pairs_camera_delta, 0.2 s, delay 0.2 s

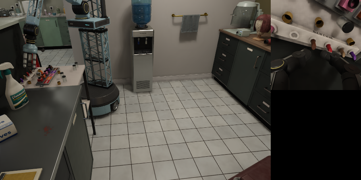R -847 -194 1443, -19 95 24, 48 31 -82, 21, tips 0 -23 176, 30 124 158, 0 21 178, -30 124 158. Base. Camera 1486, -2 -87 -50

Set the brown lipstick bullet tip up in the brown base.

position x=-2 y=+5 z=+4 rotation rx=+0.1 ry=+0.2 rz=+0.1 grip=+1 thumb thumb_x=+0 thumb_y=-1 thumb_z=+1 index index_x=+0 index_y=+1 index_z=-1 middle middle_x=+0 middle_y=+1 middle_z=+0 ring ring_x=+0 ring_y=+1 ring_z=-1 | base forward=+0 left=+0 turn_left=+0.0
